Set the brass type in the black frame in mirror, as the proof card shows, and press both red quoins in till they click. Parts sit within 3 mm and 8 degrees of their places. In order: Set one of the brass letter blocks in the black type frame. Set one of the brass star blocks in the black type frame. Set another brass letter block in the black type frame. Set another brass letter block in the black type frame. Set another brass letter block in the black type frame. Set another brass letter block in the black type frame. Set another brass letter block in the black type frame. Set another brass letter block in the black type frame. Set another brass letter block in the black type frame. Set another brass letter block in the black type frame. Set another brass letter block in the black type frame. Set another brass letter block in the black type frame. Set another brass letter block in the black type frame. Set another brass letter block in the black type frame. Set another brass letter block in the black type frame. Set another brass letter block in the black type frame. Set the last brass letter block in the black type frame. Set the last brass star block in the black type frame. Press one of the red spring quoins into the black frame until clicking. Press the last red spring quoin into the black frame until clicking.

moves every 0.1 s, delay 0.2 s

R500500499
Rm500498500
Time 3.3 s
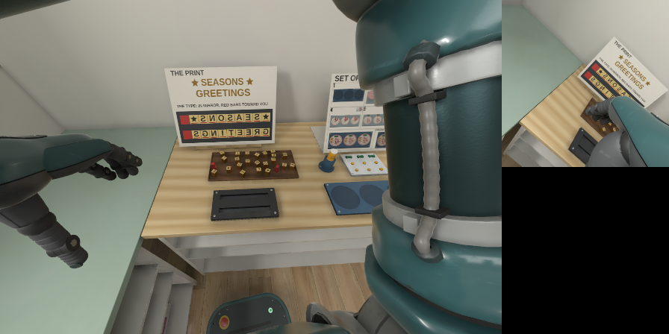C548 R453546278500600500482500598096t515488623i521606624m504606625r487607622l472604602e528487296 E489548

Ri498500500m500481499r500489501l500498501
Ri496500500m500456485r500458494l502476507
Ri495500500m502445462r502437467l506446496
Rm502460456r503450448l507439468
Ri498500500l505462455
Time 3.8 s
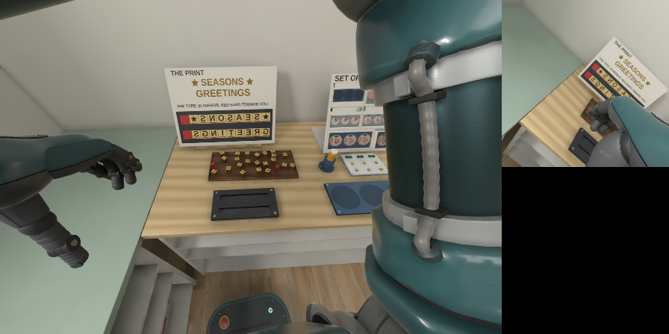C548 R453546278500600500482500598080t515488623i517606624m504561609r488562613l474576609e528487296 E489548

Rl501489465
Rm500499494l500500486
Rm500500495r500501495l501500495
R499498499l501501497
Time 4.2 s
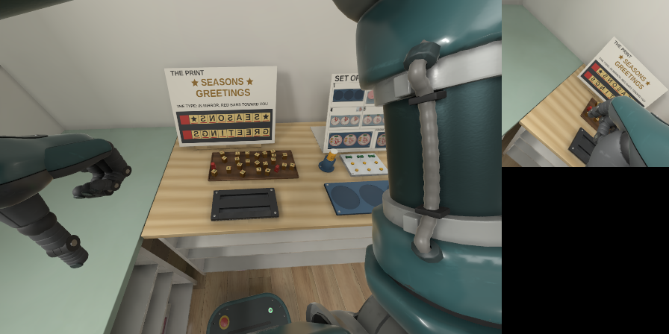C548 R453546278500600500482500598072t515488623i515605624m506543578r490539571l478538563e528487296 E489548

R499495499l500501497e500495500
R500490498r500500499l500501499e500489500
R500485498e500484500
R500481498e500481500
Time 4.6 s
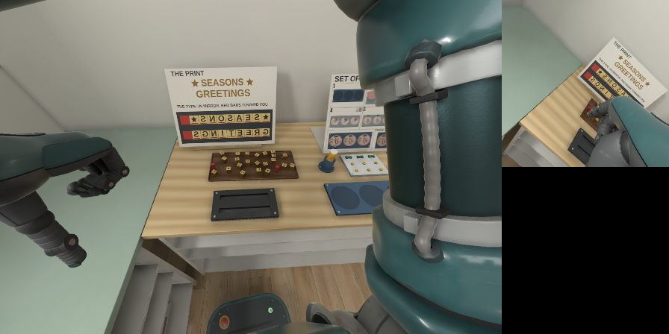C548 R453545278500600500482500598072t515488623i515605624m506544574r490540566l479539560e528487295 E489549

R499476499e500479500
R499473499e501478500
R500474499e501478500
R500477499e500478500
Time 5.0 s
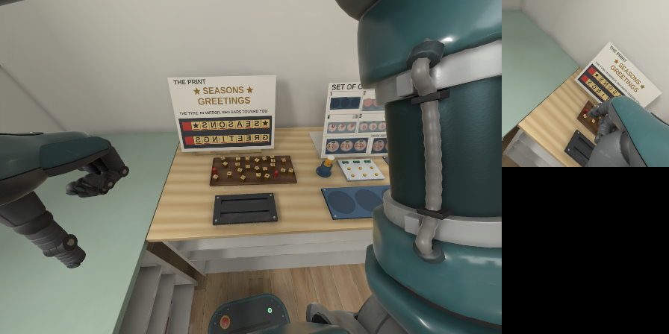C548 R453544278500600500482500598072t515488623i515605624m506544574r490540566l479539560e528487295 E489548

R500479499e500478500
R499479499e500479500
R499480498e500480500
R500480498e499480501
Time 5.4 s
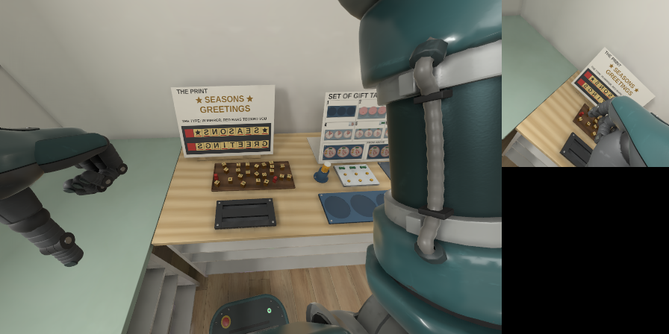C548 R453544278500600500482500598072t515488623i515605624m506544574r490540566l479539560e528487295 E489548

R500479498e500479501
R500477499e500478500
R499478499e500478500
R499478499e500478500
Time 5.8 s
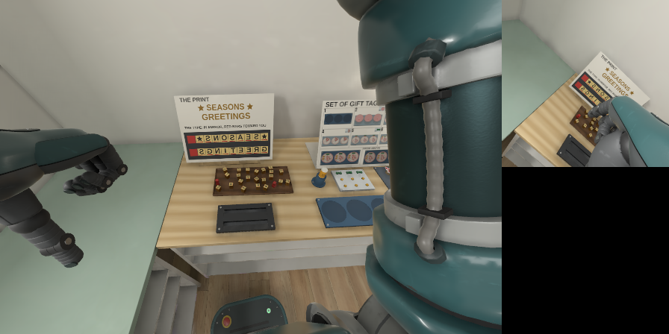C548 R453544278500600500482500598072t515488623i515605624m506544574r490540566l479539560e528487295 E489548

R499478499e500479500
R500479499e500479501
R500479498e500479501
R500479498e500479501
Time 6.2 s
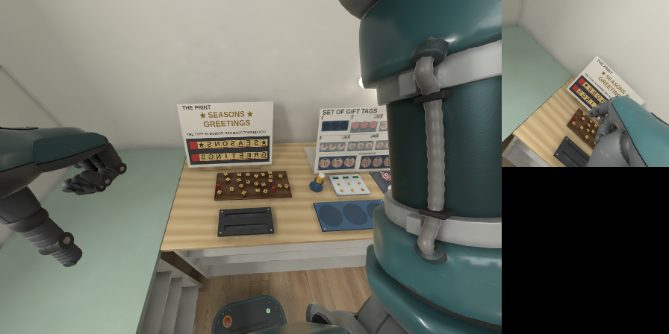C548 R453544278500600500482500598072t515488623i515606624m506544574r490540566l479539560e528487295 E489549

R499478498e500479500
R499479499e500479500
R500480499e500479500
R500479499e500479501
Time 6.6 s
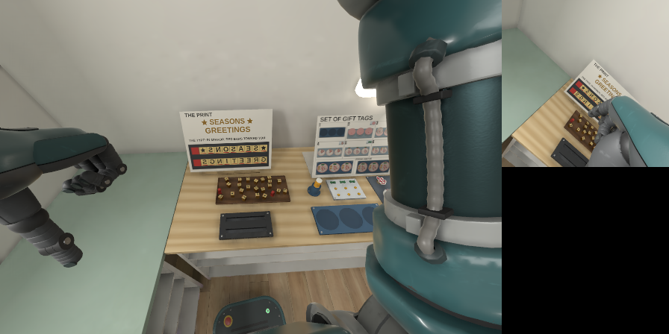C548 R453544278500600500482500598072t515488623i515605624m506544574r490540566l479539560e528487295 E489548

R500478499e500478501
R499480498e499478501
R499484498e498479501
R499489498e499486501
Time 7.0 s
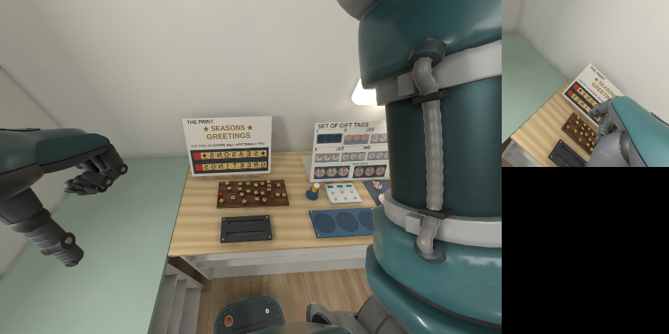C548 R453544278500600500482500598072t515488623i515606624m506544574r490540566l479539560e528487295 E489548

R500494499e500493501
hold
R500499499
hold
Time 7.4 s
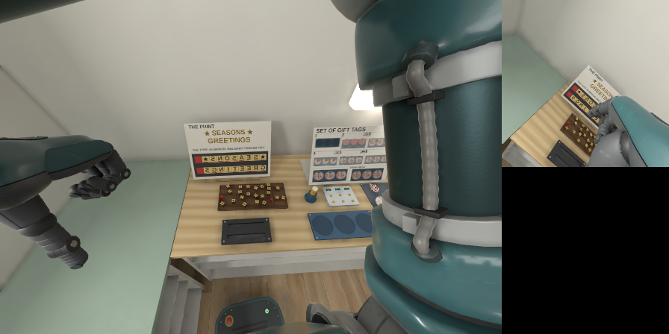C548 R453546278500600500482500598072t515488623i515606624m506544574r490540566l479539560e528488296 E489548

hold
B502502501
B509509503
B520520508
B529529511
B532532512
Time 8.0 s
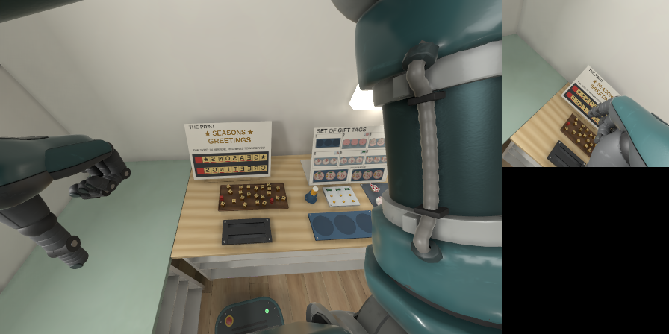C548 R452546278499600500482500598072t515488623i515605624m506544574r490540566l479539560e524488298 E489549

B526527510
B515515506
hold
hold
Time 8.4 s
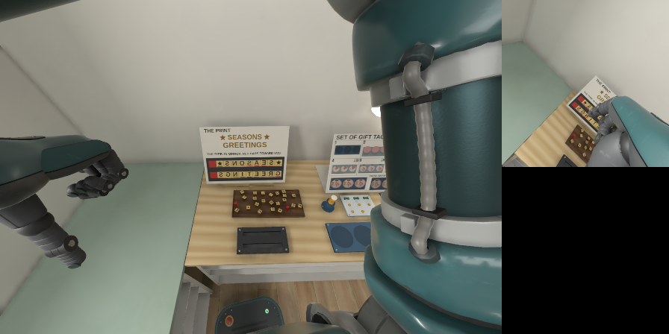C548 R453546278500600499482501598072t515488623i515606624m506544574r490540566l479539560e529487294 E489548

hold
hold
hold
hold
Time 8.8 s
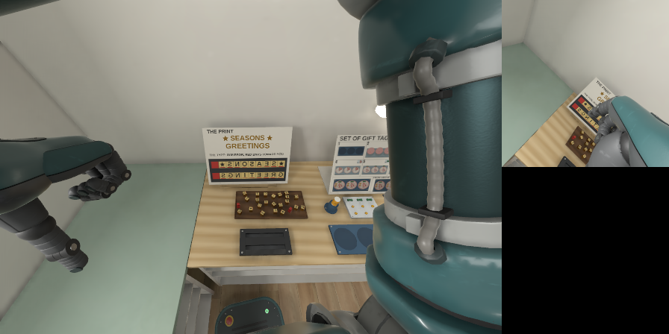C548 R453546278499600500482500598072t515488623i515606624m506544574r490540566l479539560e526487296 E489548

hold
hold
hold
hold
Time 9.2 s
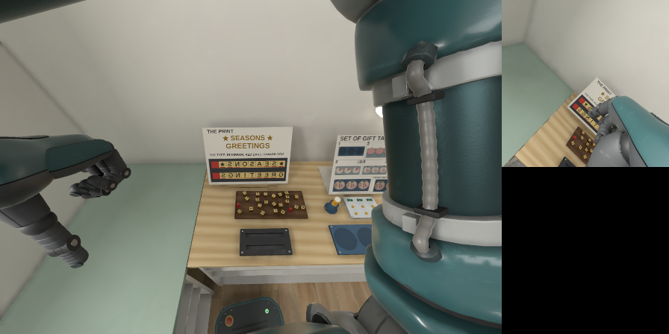C548 R453546278500600500482500598072t515488623i515606624m506544574r490540566l479539560e528487295 E489548

E498504
E488522
E474546
E464562
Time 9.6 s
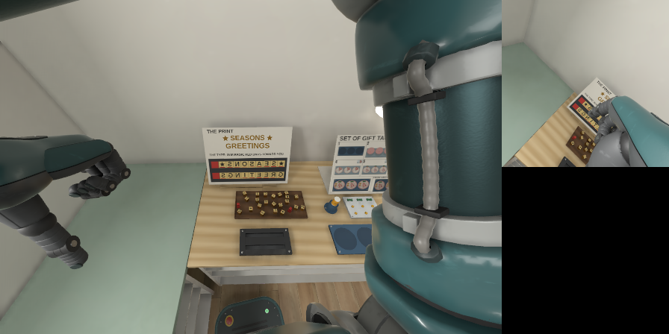C548 R453546278500600500481500598072t515488623i515606624m506544574r490540566l479539560e527487296 E489549

E466558
hold
hold
hold
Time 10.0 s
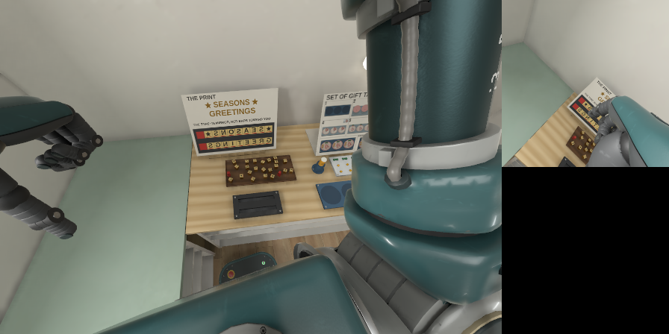C560 R447542275500600500470500595072t515488623i515606624m506544574r490540566l479539560e520484302 E482560

hold
hold
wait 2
R501500501t500505501i500496501
R503500504500501500500t500510502i500490502
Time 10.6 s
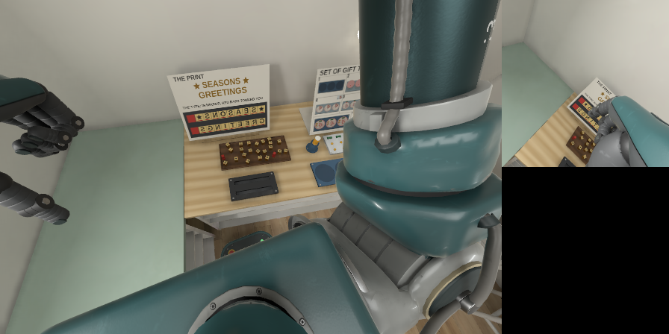C564 R446541275500600500466500594072t515488623i515606624m506544574r490540566l479539560e517483304 E480564

R507500509500503500500t500511501i500488501
R510500514500504500500t500513500i500487500
R512501518500504500500t500510500i500489500
R514502521500504500500t500511500i500488500
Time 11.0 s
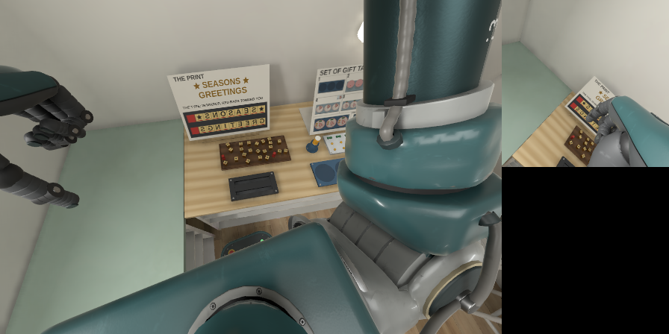C564 R449542279500600500470500595052t515501625i516591625m506544574r490540566l479539560e520484306 E480564

R515504522500505500500t500512500i500488500
R515505522501505500500t500511500i500488500
R514506521501505500500t500510500i500489500
R513508521500505499500t500509500i500495500
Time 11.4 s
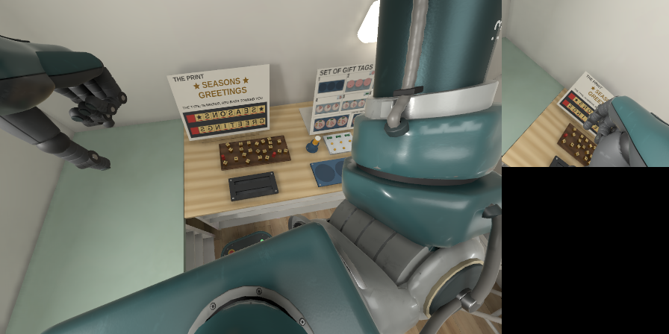C564 R454543288499600500476500597031t515515625i516576625m506544574r490540566l479539560e528486311 E480564

R513510522500505499500t500498500
R513512522501505500500t501507498i501489498m500500499r500500499l500500499
R514515522501505500500t500502500i499498500m501500500r500499500
R514517521500505500500t500508499i500494499r500500499
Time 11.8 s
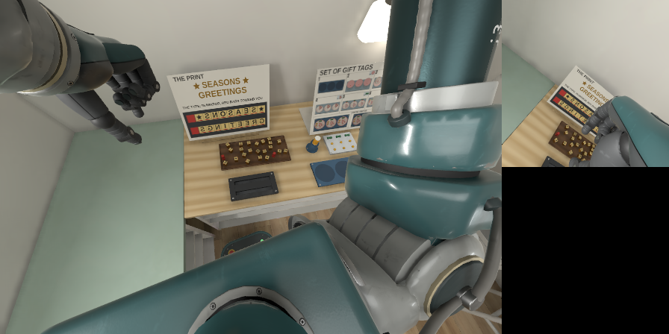C564 R460547298500600500483500598022t515520624i516569625m506543574r490540566l479539560e535490315 E480564

R514519522500505500500t501519495i502485495m500500498r500500497l500500498
R514521522500506500500t499500500i500503500m500500501r499500500l500500501e516512509
R513524522501506500500i499508502r500500501l500500501e515512509
R513527521501505500500t499490503
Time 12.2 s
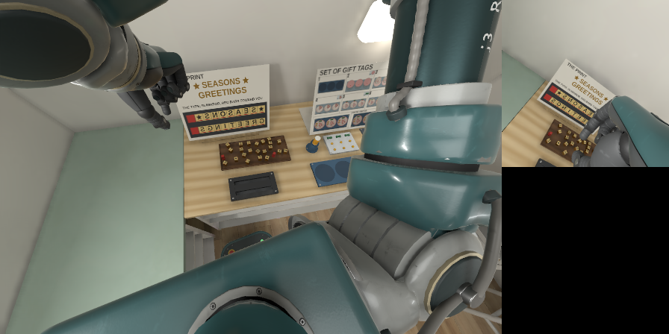C564 R467555307500600499490501600001t516534622i517558623m506543573r490540564l479539558e542495320 E480564

R513530521500505500500t500496501
R514532522500505500500
R514535522500505500500
R514538522501505500500
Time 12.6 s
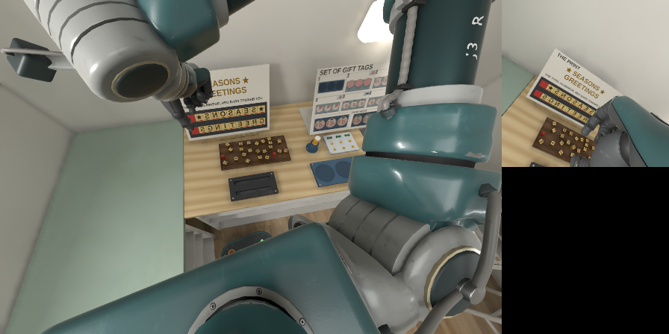C564 R472568317500600499498501600017t515525624i515569626m507543575r490540566l479539559e547502325 E480564

R514542522501505500500e509523510
R513545522501505500500
R513548522500505500500
R514552522500505500500
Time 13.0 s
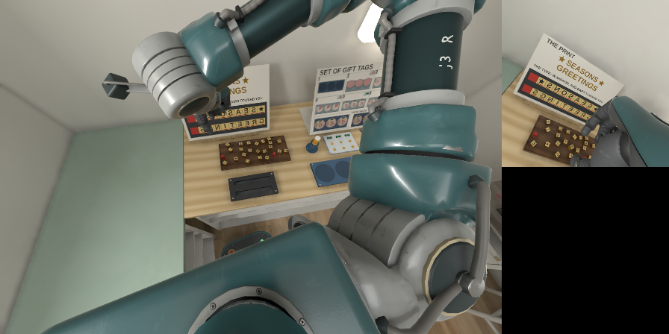C564 R478583326500600500504500600017t515525624i515569626m507543575r490540566l479539559e550510328 E480564

R514555522500505500500e507533510
R514558522501506500500e504533509
R513562522501506500500e503536509
R513566522501505500500e503540508
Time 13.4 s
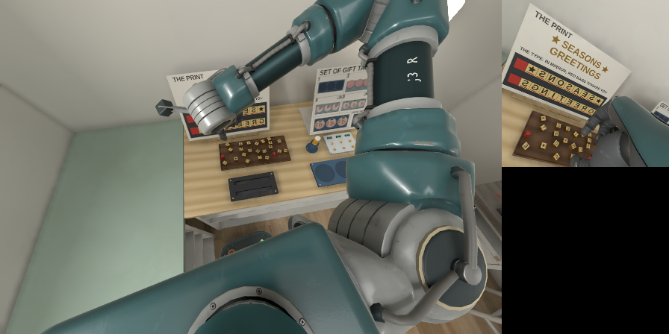C564 R484605335500600499511501599017t515525624i515569626m507543575r490540566l479539559e553523332 E480564

R513570522500505500500
R513573522500505501500
R512570520501505501500
R511562517501504500500e508554496
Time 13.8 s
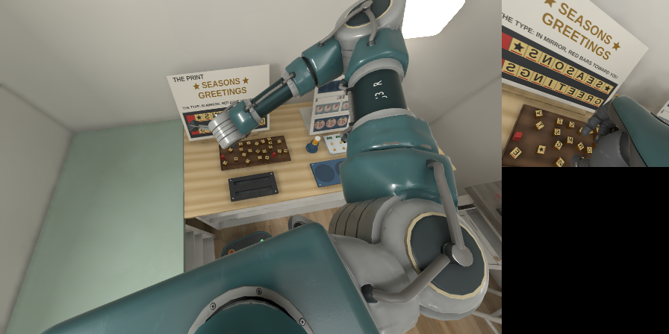C564 R491637346500600499519501598017t515525624i515569626m507543575r490540566l479539559e554544336 E480564

R507545512501503500500e508546494
R505528508e506528495
R501512504501501501500e501510498
Re499501500
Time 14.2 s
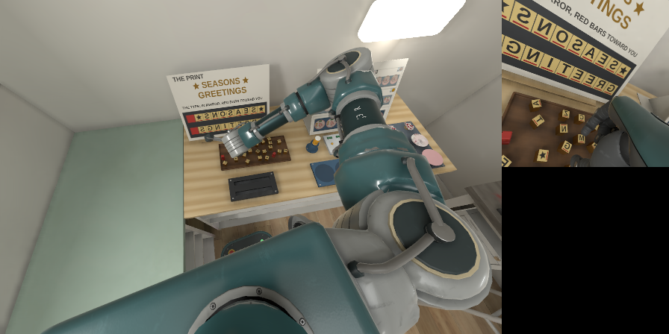C564 R494657351500600500523500597017t515525624i515569626m507543575r490540566l479539559e556561334 E480564

hold
hold
hold
hold
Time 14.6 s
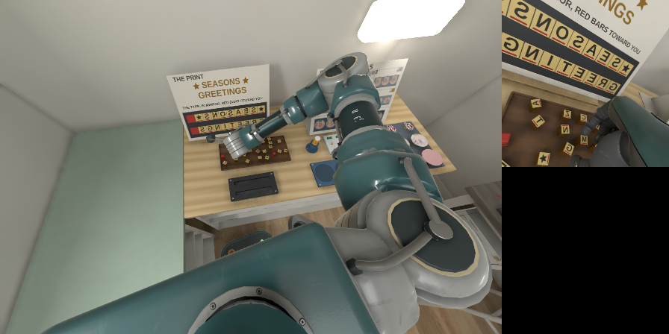C564 R494658352500600500523500597017t515525624i515569626m507543575r490540566l479539559e555562334 E480564

R499499498
hold
R499499498
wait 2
Re502503499
R499499499e510514495
Re518526490
Re520532487
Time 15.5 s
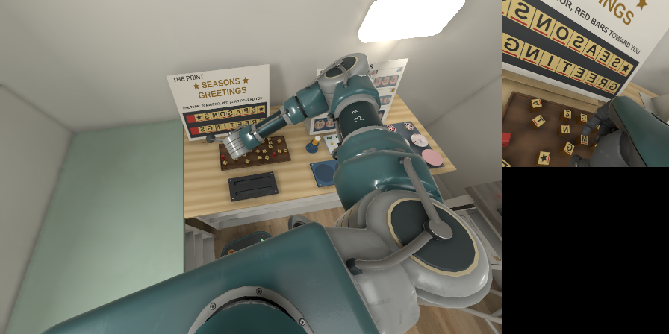C564 R494658352500600500523500597017t515525624i515569626m507543575r490540566l479539559e556562334 E480564

Re519532485
Re516532484
R500499499e514530483
Re512531481
